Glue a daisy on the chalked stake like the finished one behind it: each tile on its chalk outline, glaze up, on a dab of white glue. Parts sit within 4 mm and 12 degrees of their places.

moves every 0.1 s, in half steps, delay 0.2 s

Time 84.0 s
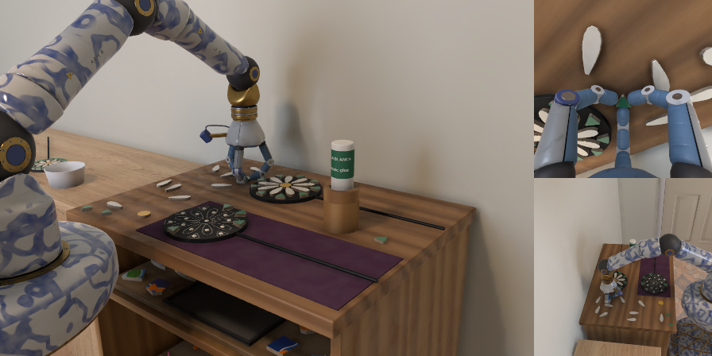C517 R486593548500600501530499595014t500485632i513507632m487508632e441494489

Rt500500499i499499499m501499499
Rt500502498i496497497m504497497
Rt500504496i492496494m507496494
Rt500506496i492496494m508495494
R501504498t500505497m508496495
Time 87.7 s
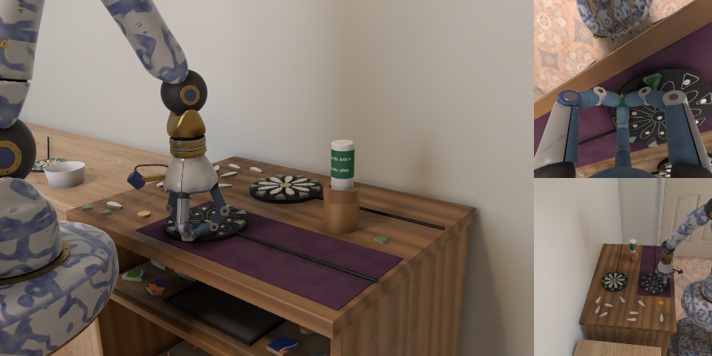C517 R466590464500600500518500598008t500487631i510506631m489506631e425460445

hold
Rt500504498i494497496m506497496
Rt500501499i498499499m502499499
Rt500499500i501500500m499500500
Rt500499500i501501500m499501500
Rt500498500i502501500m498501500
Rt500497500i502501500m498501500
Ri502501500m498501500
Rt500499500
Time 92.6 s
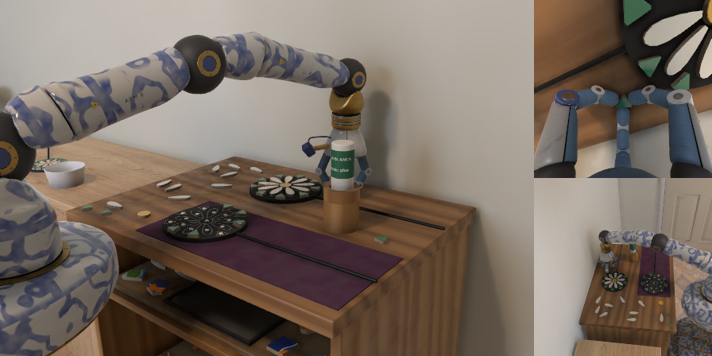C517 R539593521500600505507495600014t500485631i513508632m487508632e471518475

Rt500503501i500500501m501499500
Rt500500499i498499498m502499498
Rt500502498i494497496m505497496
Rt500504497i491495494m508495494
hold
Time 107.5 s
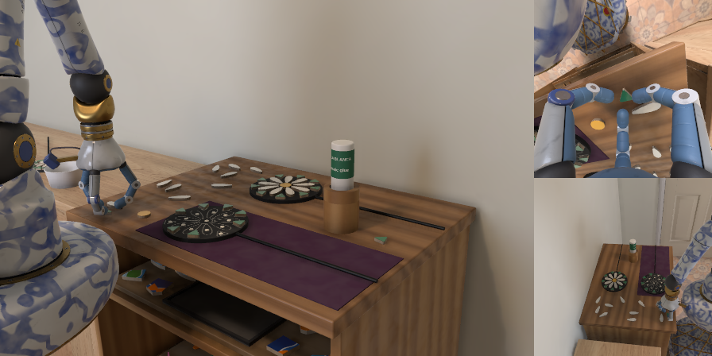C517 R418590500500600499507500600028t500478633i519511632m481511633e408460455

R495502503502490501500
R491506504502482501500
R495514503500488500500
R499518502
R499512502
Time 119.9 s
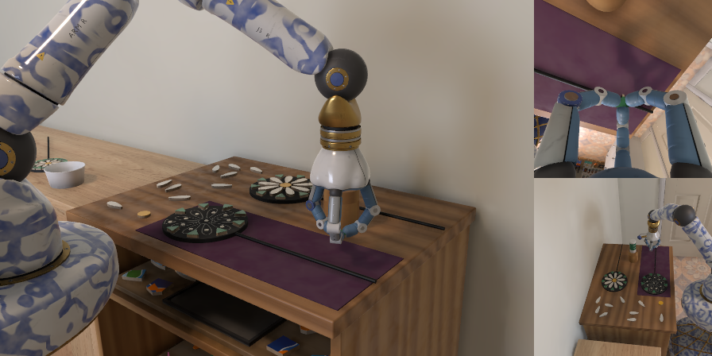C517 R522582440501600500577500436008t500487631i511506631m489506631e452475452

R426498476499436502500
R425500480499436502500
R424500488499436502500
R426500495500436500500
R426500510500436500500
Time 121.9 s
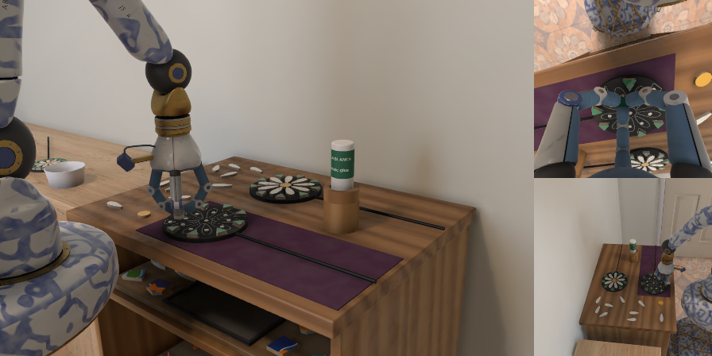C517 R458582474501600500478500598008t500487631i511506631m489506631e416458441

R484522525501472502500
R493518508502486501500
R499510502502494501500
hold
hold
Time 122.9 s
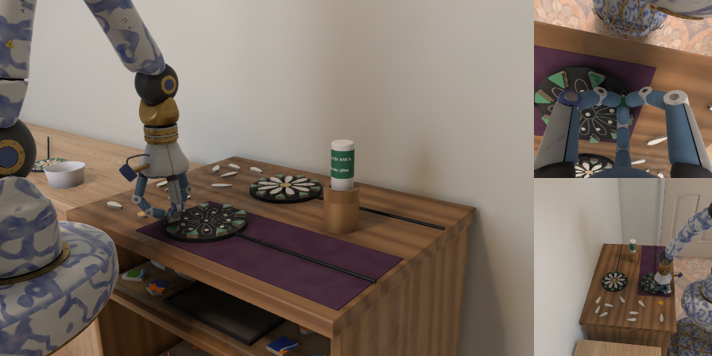C517 R452589482500600500451500587008t500487631i511506631m489506631e420459447

hold
hold
Rt500504498i495497497m506497497
Rt500501499i498499499m502499499
Rt500499500i501500500m499500500
Rt500499500i501501500m499501500
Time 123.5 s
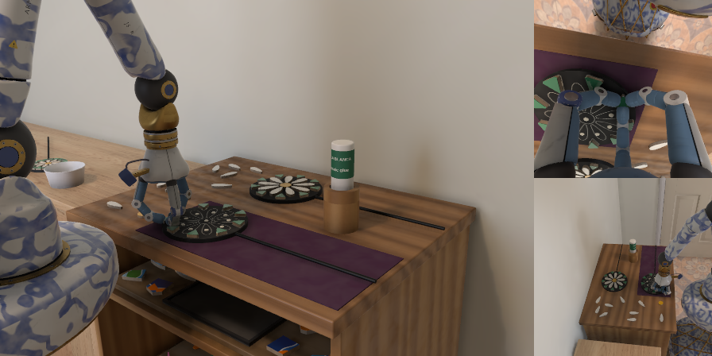C517 R452590482500600499452501588009t500487631i511506631m489506631e421460448

Rt500498500i501501500m498501500
Rt500497500i502501500m498501500
Rm498501500
hold
R500500500t500497500i501501500m497502500
R500492500t500494501i503502500m494504501
R499482502
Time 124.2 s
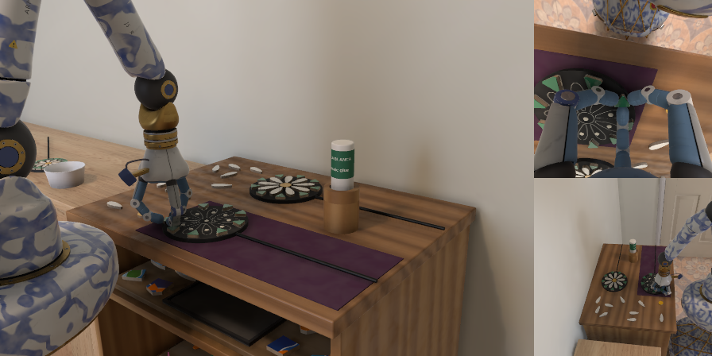C517 R452590482500600499452501588015t500484631i514508632m487507631e421460448

R490470512502504501500t500492501i507504501m493505501
R476464524500506500500t500493501i507504501m494504501
R454476543500506500500
R441494558500508500500t500498500
R450518550500508500500
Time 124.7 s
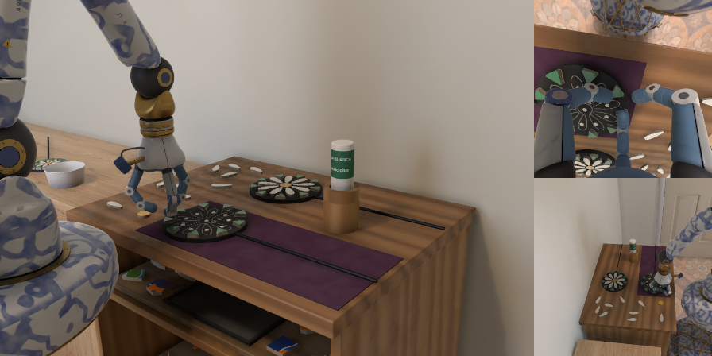C517 R448584486501600500455500589034t500474633i521512633m478513633e415458445

R468532532499506502500
R485530514501504502500
R494522505502502501500
hold
hold
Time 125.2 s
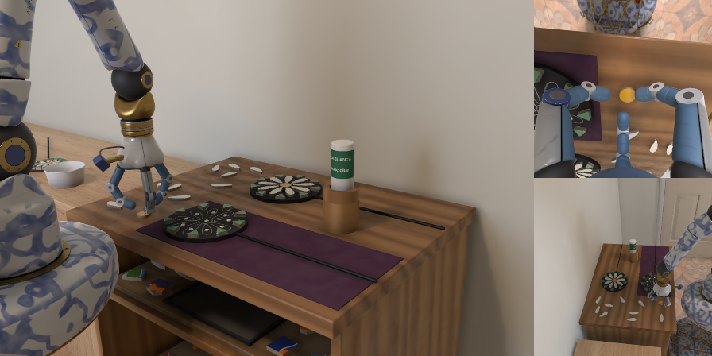C517 R438589495500600500460500592037t500473632i523513633m477514633e417460453

hold
R498502501
R494506505
R496514505
R499520502
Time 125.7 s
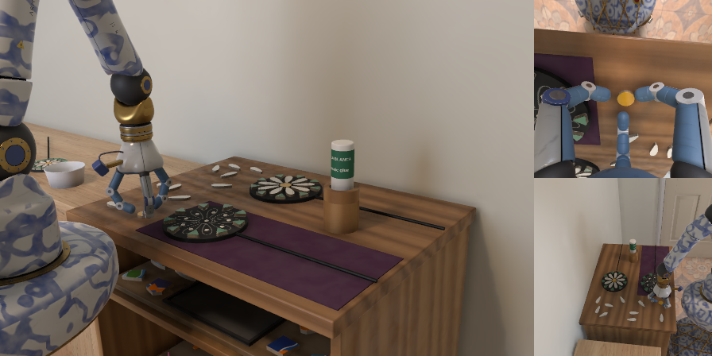C517 R437591496500600500460500592037t500473632i523513633m477514633e417461454

R500514500
R499506498
Rt500506501i496498501m504498501
hold
hold
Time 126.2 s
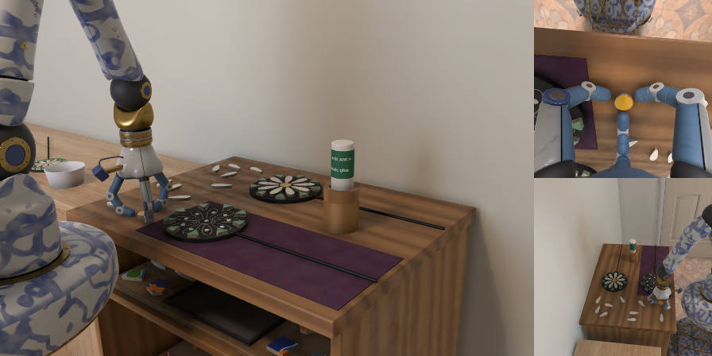C517 R437593496500600500460500592035t500474632i522513632m477513632e418461456

Rt500503500i496498500m504498500
Ri496498500m504498500
Rt500502501i496498501m503498501
Rt500503501i497498501m503498501
Rt500498501i501500501m499500501
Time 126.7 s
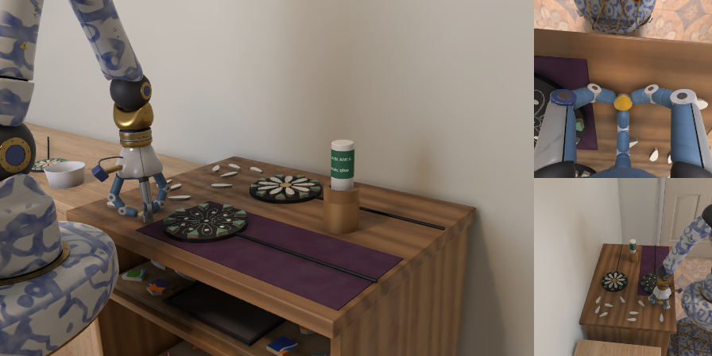C517 R437593496500600500460500592023t500480632i516510632m483510632e418461456

Rt500501499i497498498m503498498
Rt500503497i494496496m506496496
Rt500505497i492495495m508495495
Ri492496496m508496496
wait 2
R500494500
R502482499
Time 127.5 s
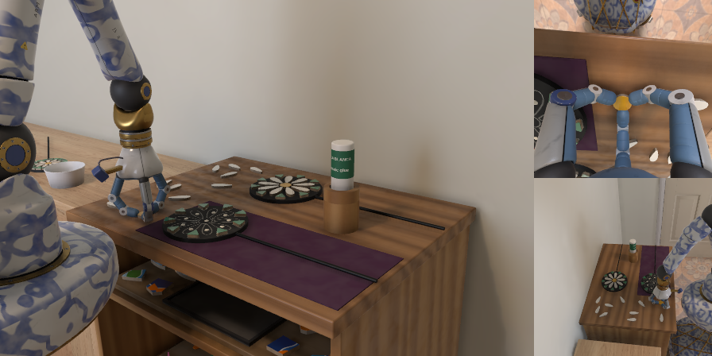C517 R437593496500600500460500592020t500481631i515509631m484509631e419462456

R512466495
R524454490
R541458481
R558472473
R570484468
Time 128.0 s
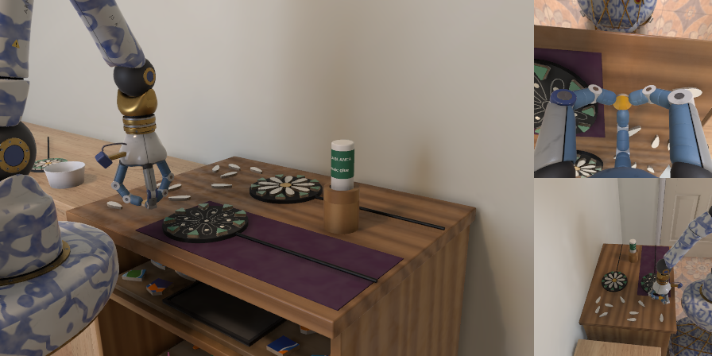C517 R442584493500600500460500592020t500481631i515509631m484509631e416459448

R572494467
R572502469500500500500
R572506469
R560514472
R548522477
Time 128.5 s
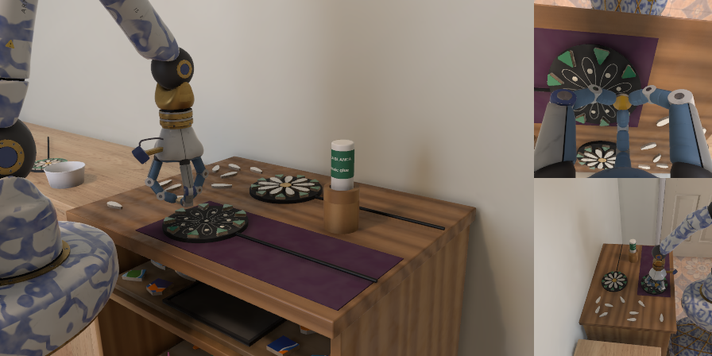C517 R462583485499600500460500592020t500481631i515509631m484509631e422460447

R529522486
R510518495
R501510498
hold
hold
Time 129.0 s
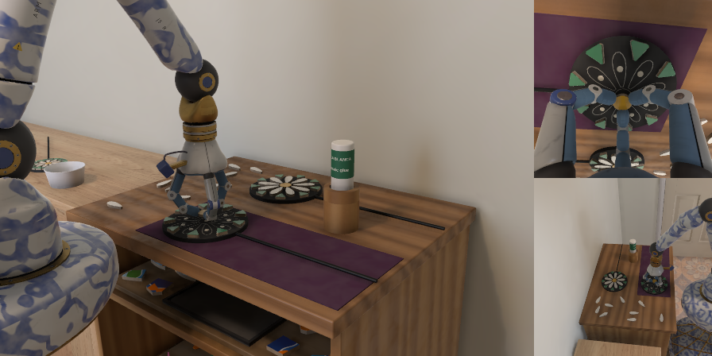C517 R469588481500600500460500592020t500481631i515509631m484509631e428462449

R499506502501498498500
R501512504
R499512502
R500510500
R500506500
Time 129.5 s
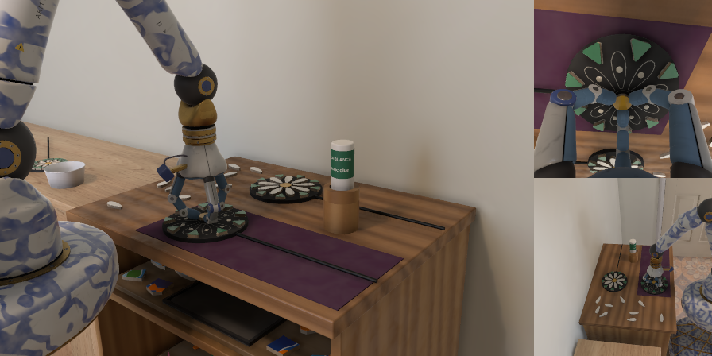C517 R469590482500600500459500591020t500481631i515509631m484509631e429463450

R500502500
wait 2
Rt500502499i496498498m504498498
Rt500499500i499500500m501500500
Ri501500500m499500500
Rt500499500i501501500m499501500
Rt500498500i502501500m498501500
Rt500498500i502501500m498501500
Rt500498500i502501500m498501500
Rt500498500i502501500m498501500
R500496500t500495500i506504500m495503500
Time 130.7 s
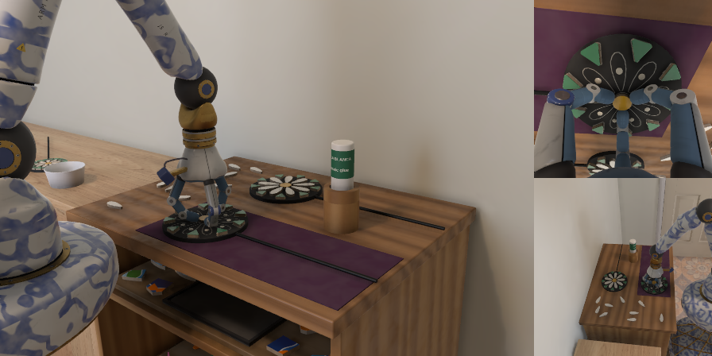C517 R469590482501600500459500591026t500478631i518510631m481510631e430463451

R500486500t500494501i507504501m495504501
R499476510t500500501i501501501m500501501
R500468527t500503501m502499501
R503468555
R504478580500502500500
R504490595
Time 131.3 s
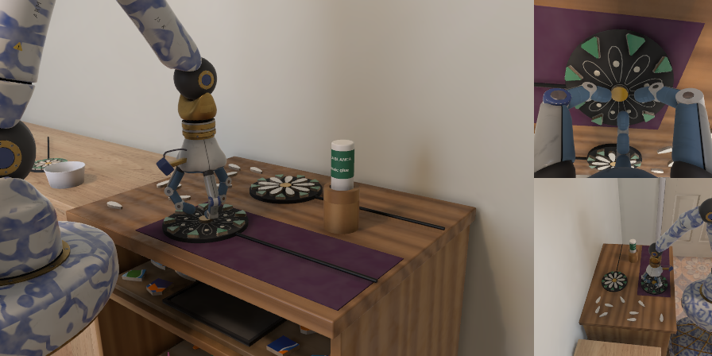C517 R469585486501600500459500591032t500475632i521512632m479512632e427462450

R502498601
R502500599e512528558
R504500599502502501500
R504502601
R502508599
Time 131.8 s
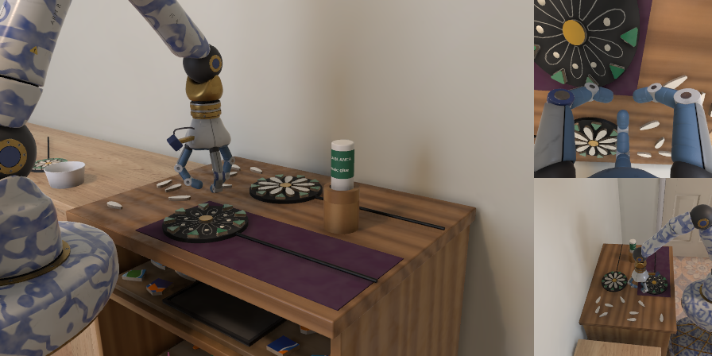C517 R470582512500600499460501592031t500476632i521512632m480512632e430469465

R503516584
R502526563
R501530538
R502524515
R501514504
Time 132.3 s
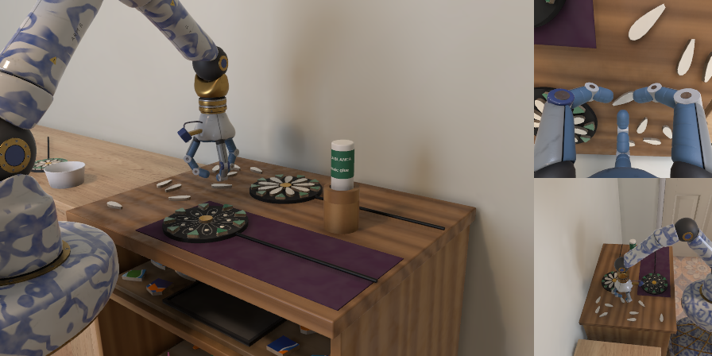C517 R470587535500600500461500592031t500476632i521512632m480512632e434479478

R500506500500502500500
hold
hold
hold
R496502499500496500500
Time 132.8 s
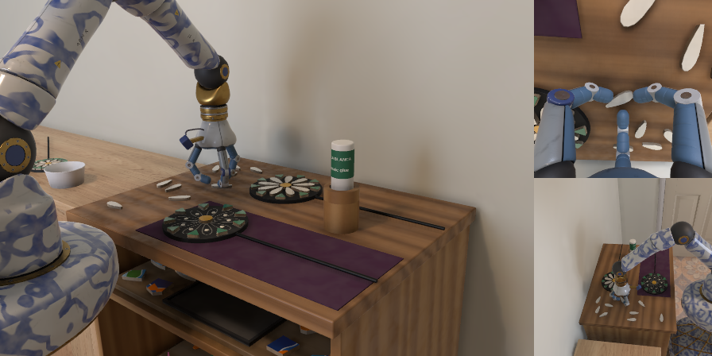C517 R470590536500600500462500592031t500476632i521512632m480512632e435480479

R492504500500492500500t500502500i498499500m502499500
R492506500t500504500i496498500m504498500
R496508501m504498500
Rt500504500i496498500m504498500
Rt500504500i496498500m504497500
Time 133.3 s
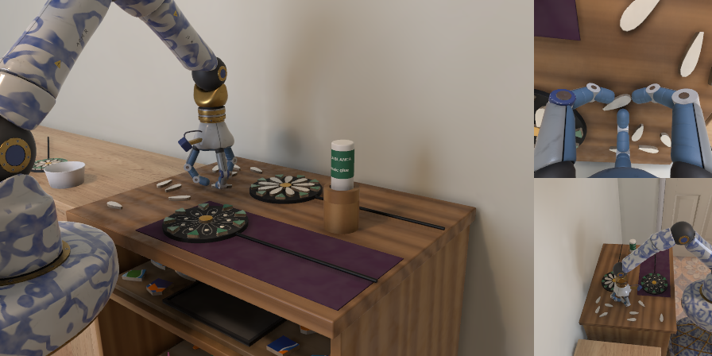C517 R469591536500600500459500591024t500480632i518510632m483510632e435480480

R500500500i496498500m504497500
Rt500504500i496498500m504497500
R500498500t500499500i499499501m500500499
R500490500t500502498i499499499m503498497
R501482498500498500500i498498497m504497496
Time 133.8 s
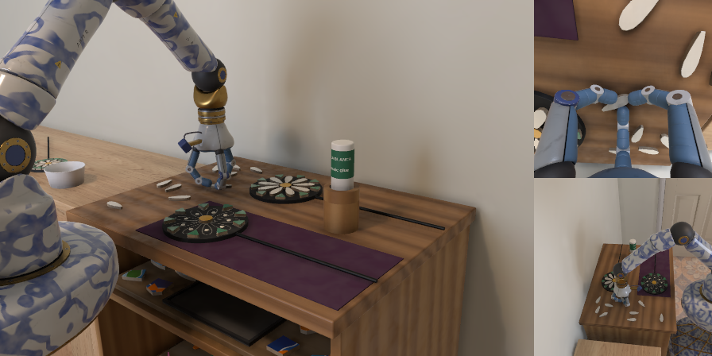C517 R469591536500600500459500591017t500482634i514508633m486508634e435480480

R498468485500492500500t500504498i497498498m505497498
R494458465500488500500
R486464435500486500500
R481476409500482500500i496498498
R478488391500480500500
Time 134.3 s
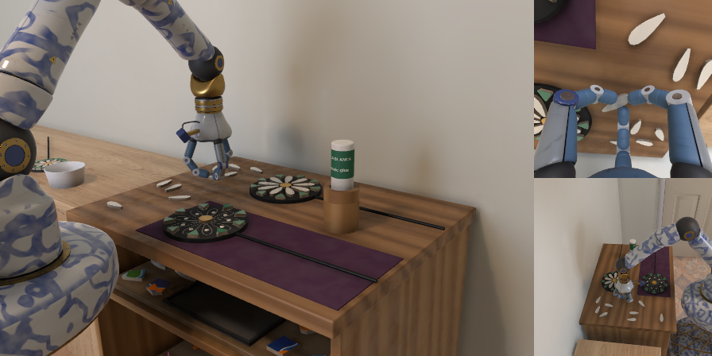C517 R467583528501600500452500587016t500482633i514508632m487509633e432473471

R475498384499478502500
R475500380499478502500i497499498m504495496
R476500381498480499500
R477502387498480499500
R477506400498480501500
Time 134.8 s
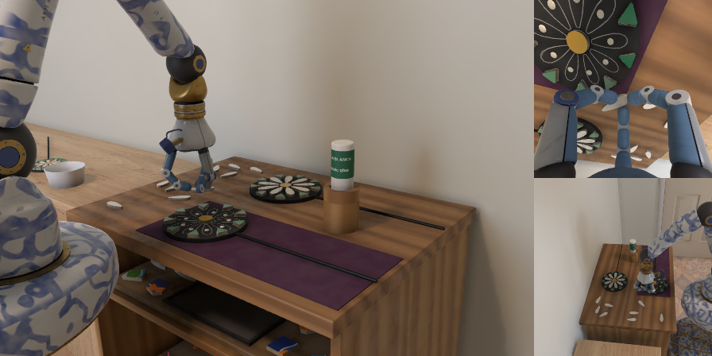C517 R461582497501600501435499576016t500482633i513508632m486509633e424461451

R482512420498482501500
R488518442498486501500
R493520467498492501500
R498518485498496499500
hold
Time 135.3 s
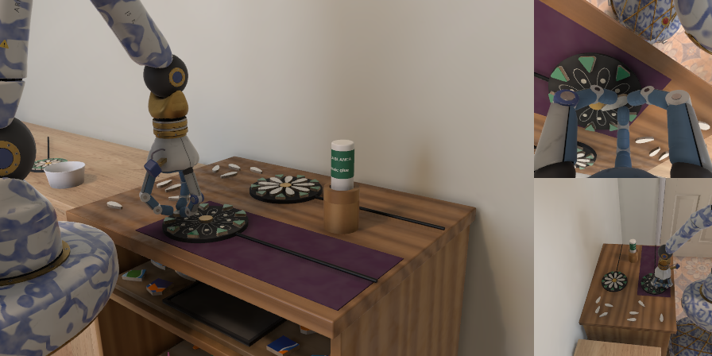C517 R457586477500600501425499566016t500482633i513508632m486509633e420459443

Ri498499500
R500500500
hold
hold
R499504502499504502500
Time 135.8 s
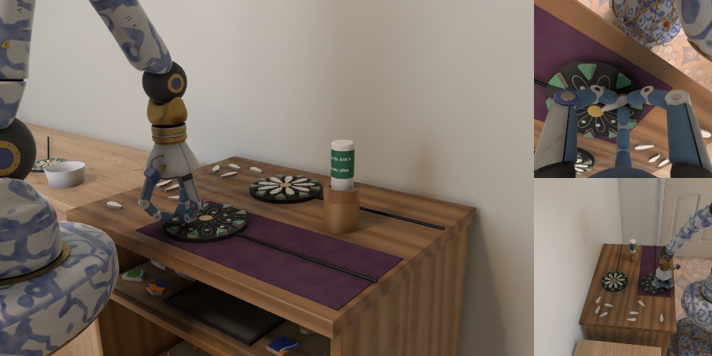C517 R457587476501600500424500565016t500482633i513508633m486509633e420459443

R497508503499506502500
R497510503
R498510499
hold
R500502500
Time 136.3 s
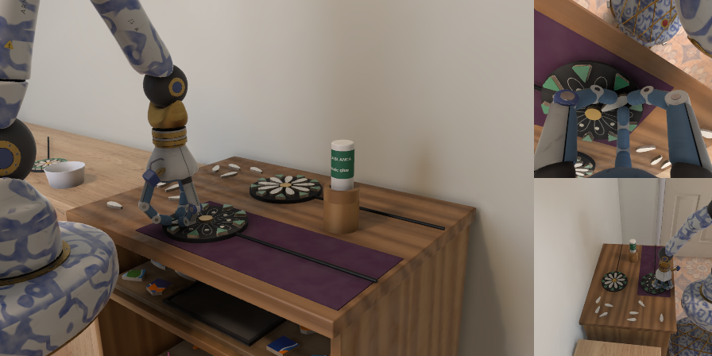C517 R456589477500600500426500567016t500483633i513508633m486509633e422460445

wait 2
Rt500502499i499500500m502497498
Rt500501500i499500500m501500500
Rt500499500i501501500m499501500
Rt500498500i502501500m498501500
hold
Rt500499500
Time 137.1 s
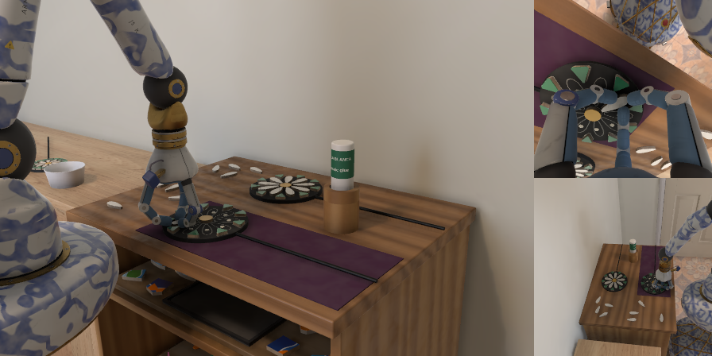C517 R456589477500600500426500567018t500482633i513508632m485509633e422460445

R500494500500502500500i502501500
R500486500t500501500
R499478512500504500500t500496500i505503500m496502500
R497472532500508500500m496502499
R493476558500512500500i504502500
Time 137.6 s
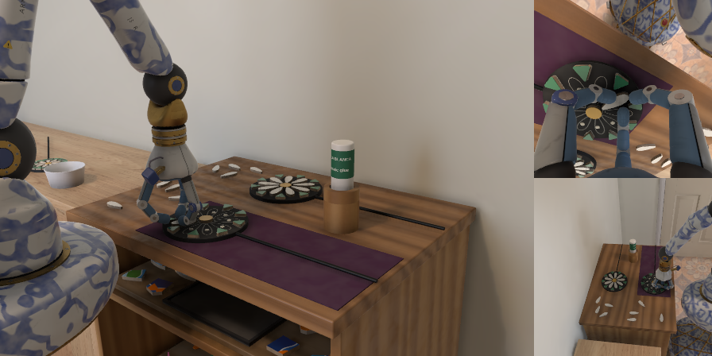C517 R456586478500600500427500569023t500480633i516510633m483510633e420459444

R490486583500516500500
R487494602500520500500m499500500
R485498614500520500500
R485500616500520500500
R484500620502520501500
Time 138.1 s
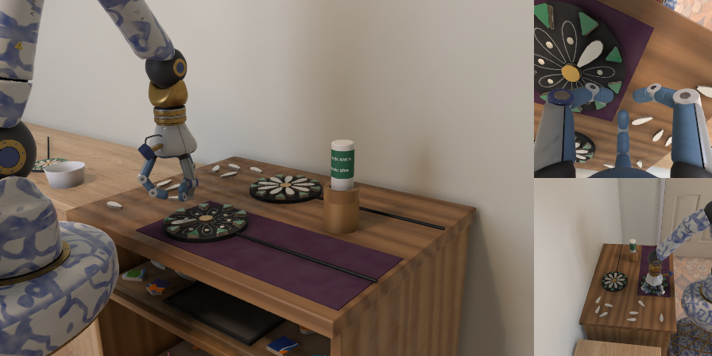C517 R453583502500600499439501579030t500477633i520512633m480512632e422462454

R485502614502520501500e506532571
R486508606502520501500
R488518590502518501500
R494528565502516499500
R498528537502512499500
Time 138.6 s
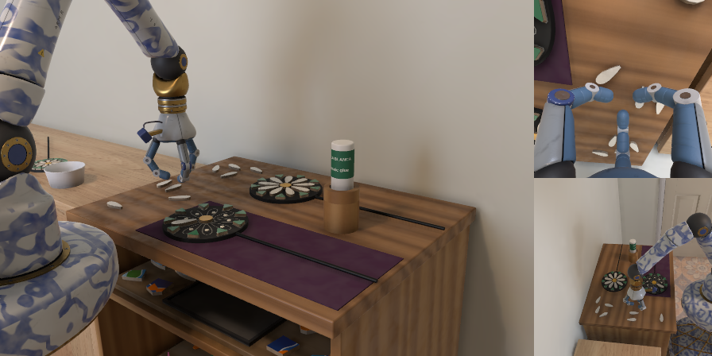C517 R448585532499600499455501589030t500477633i520512633m480512632e425471473

R497524516
R499516504502502501500
hold
hold
hold
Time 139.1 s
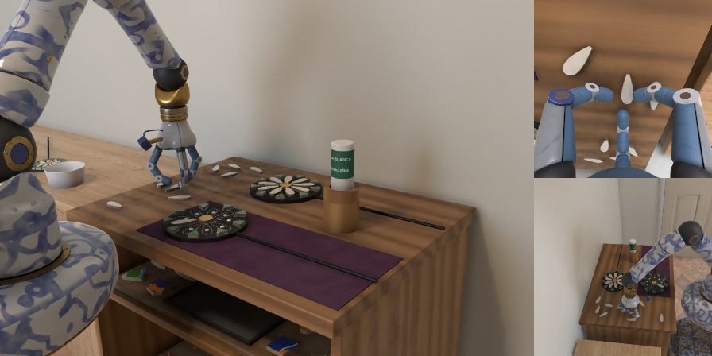C517 R448590537500600500460500592030t500477633i520512633m480512632e426475478

R497502503500502500500
R493504504501504498500t500504499i498498500m502499500
R493506502t500506499i496497500m504498500
R498506501t500505500i496497500
Rt500504500i495498500m504498500
Rt500503500i495498500m504498500
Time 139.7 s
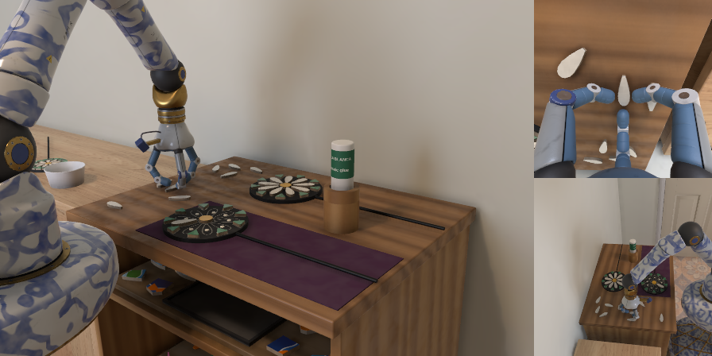C517 R447591537500600500462500592023t500481632i518510633m482510632e425476479

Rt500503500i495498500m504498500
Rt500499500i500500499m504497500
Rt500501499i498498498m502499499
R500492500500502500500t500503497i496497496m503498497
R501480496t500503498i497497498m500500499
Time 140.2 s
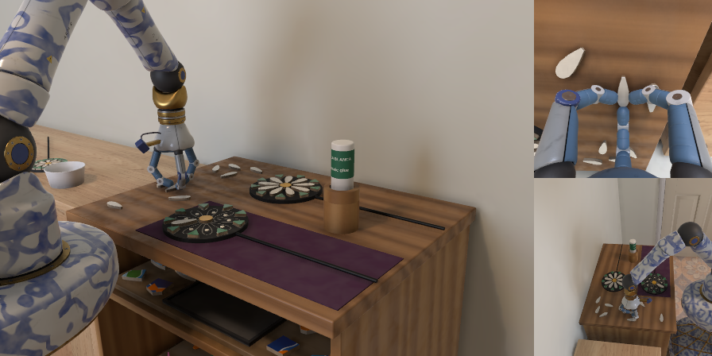C517 R447591538500600500462500592017t500483633i515509633m487508633e425476479

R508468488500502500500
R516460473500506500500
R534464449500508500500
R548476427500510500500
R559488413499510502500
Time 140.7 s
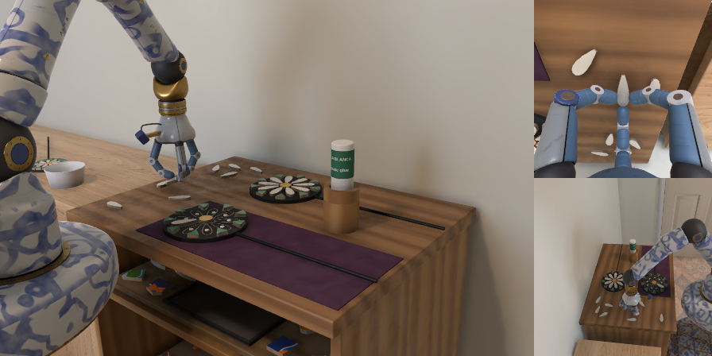C517 R449584533501600500465500594017t500483633i514509633m487508632e424470472

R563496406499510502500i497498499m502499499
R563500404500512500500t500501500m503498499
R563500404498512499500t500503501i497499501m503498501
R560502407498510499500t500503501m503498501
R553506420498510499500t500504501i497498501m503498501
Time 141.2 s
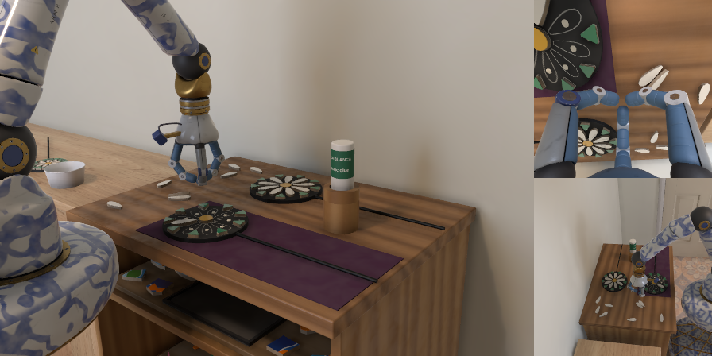C517 R467582508500600501475499597010t500486631i511506631m489507631e428465459

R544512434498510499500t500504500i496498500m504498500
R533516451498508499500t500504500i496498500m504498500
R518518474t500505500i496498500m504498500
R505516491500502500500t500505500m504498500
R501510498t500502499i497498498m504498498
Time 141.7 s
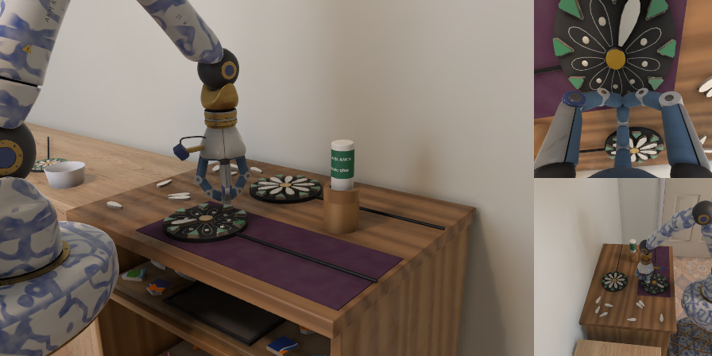C517 R479585490500600500483500599000t500491633i507504633m493504633e433465454

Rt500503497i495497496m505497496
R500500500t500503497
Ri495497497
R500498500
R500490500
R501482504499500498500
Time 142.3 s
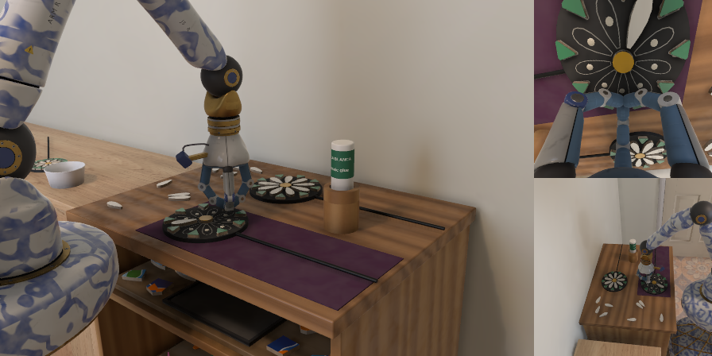C517 R479587489500600500484500599000t500492633i506504633m493504634e434466455

R500482527t500499499i500499498m500500498
R499486552t500490500i508504499m492504499
R500492577t500485499i513507499m487507499
R500496594t500487500i513507500m488507500
R499500602
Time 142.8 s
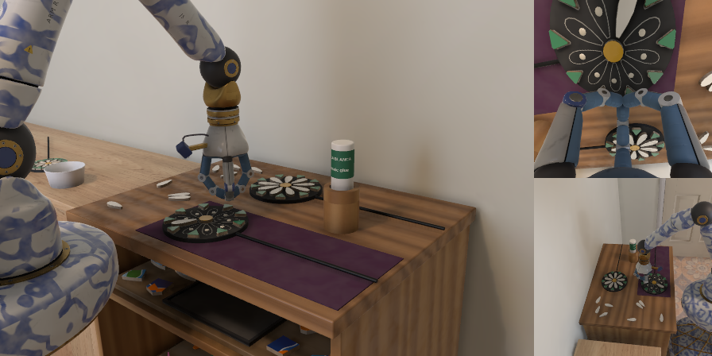C517 R479583497501600500484501599008t500487633i510506632m490506632e433467459

R501500602
R502500601
R502500601e506540558
R499500602
R500502600502500501500
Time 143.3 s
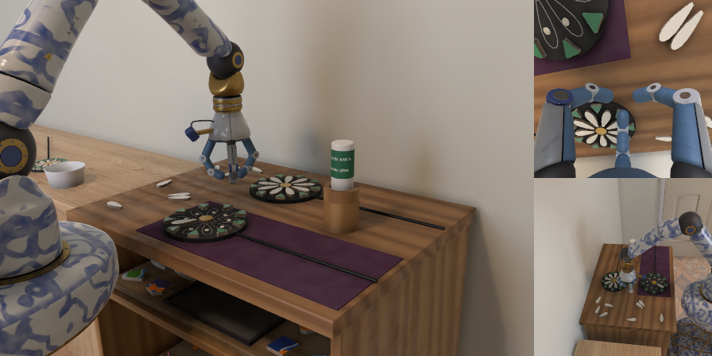C517 R479583525501600499484501599030t500476633i521511632m480511633e436477474

R500506600
R501512598
R500522577
R501530552
R501528525
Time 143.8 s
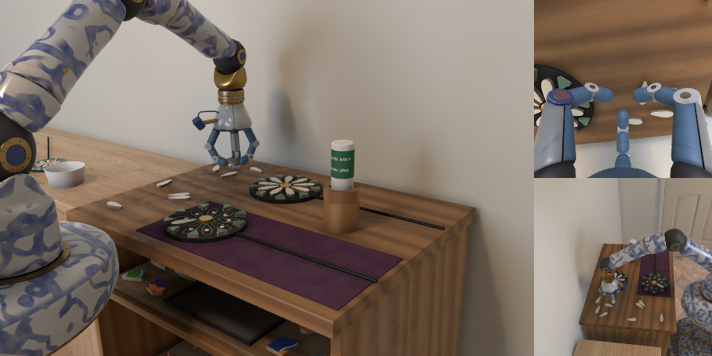C517 R479585553500600499484501599030t500476633i521511632m480511633e439493490

R502522509
R501510502
hold
R501498498500502500500
R501498498
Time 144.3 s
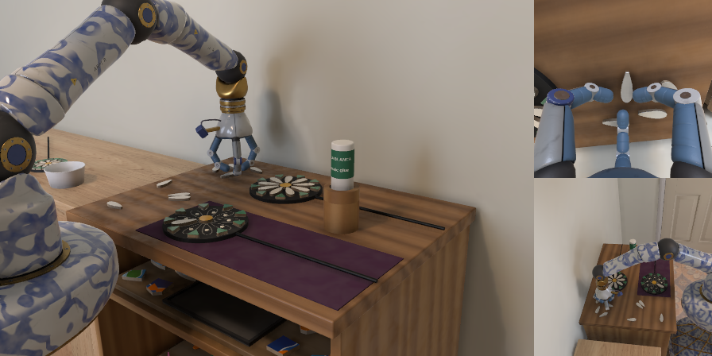C517 R479590558500600500484500599030t500476633i521511632m480511633e440498493

hold
R498500499
R494502500
R489504501t500504500i498499500m503499500
R491506502t500506500i496498500m504498500
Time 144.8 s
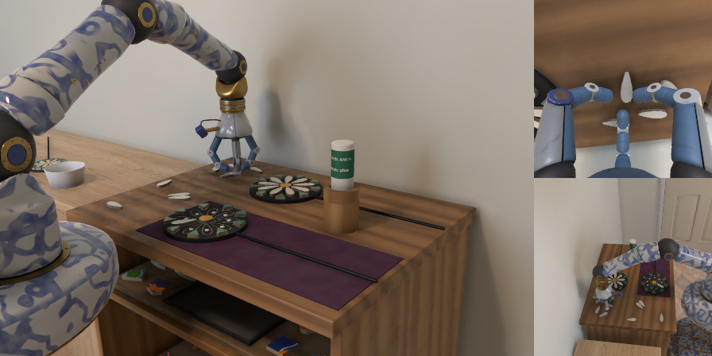C517 R478590558500600500485500599030t500476633i521511632m480511633e439498493

R498508501i496498500m504498500
Rt500504500i496498500m504497500
Rt500503500i496498500m504497500
Rt500503500i496498500m504497500
Rt500499500i499500500m502499500
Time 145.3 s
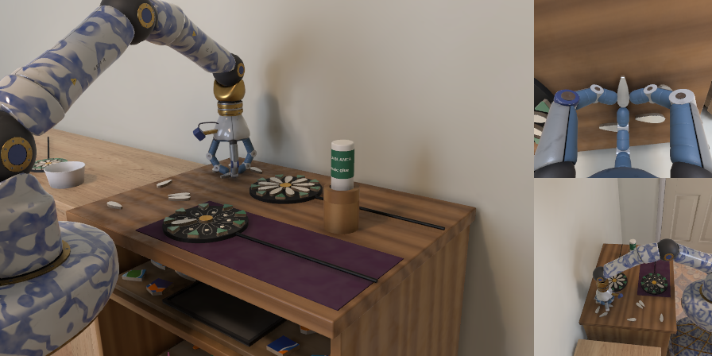C517 R477592558500600500485500599018t500483633i516509633m485508633e439498493

Rt500501498i497498498m503499498
R501492498t500502498i496498497m504498497
R499480496t500504498i496497497
R500468485
R500460471500498500500
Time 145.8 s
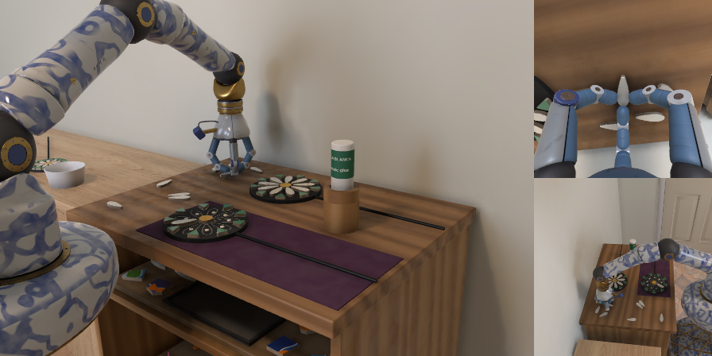C517 R477590558500600500485500599016t500483633i515509633m487507632e439497492

R502464442t500503498
R502476415i496496497m502499499
R501486398
R501494388
R502498386
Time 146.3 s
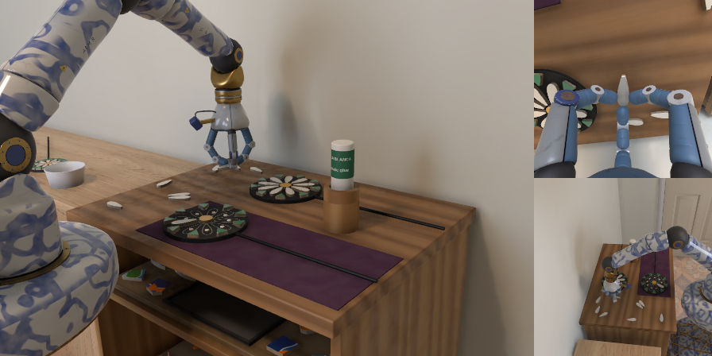C517 R478582540501600500484500599016t500483633i515509633m487507632e437481480

R502500386
R504500387
R503500388
R502502392
R501504402i497495497m501499500
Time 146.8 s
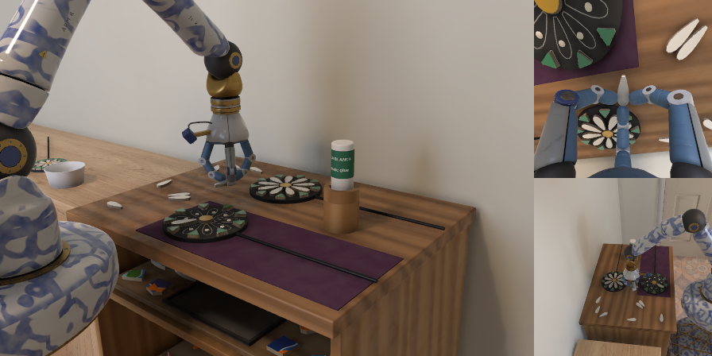C517 R479582509501600500484500599016t500483633i515509633m487507632e434469462

R501510425
R501518446
R501520469500498500500
R501516488i497496498m500499500
R501508498
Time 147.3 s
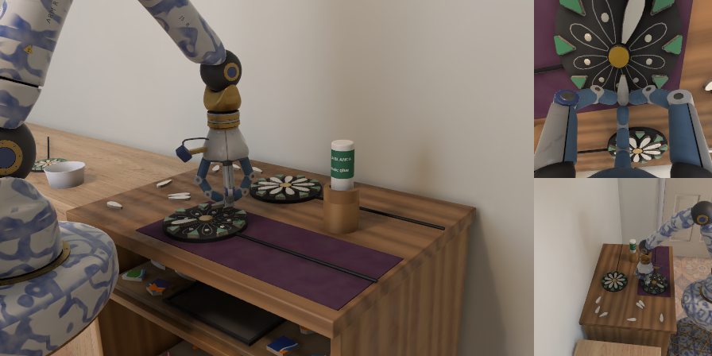C517 R479586490500600501483499599016t500483633i515509633m487507632e433465454

hold
hold
hold
R504502501498504499500
R506504502498506501500
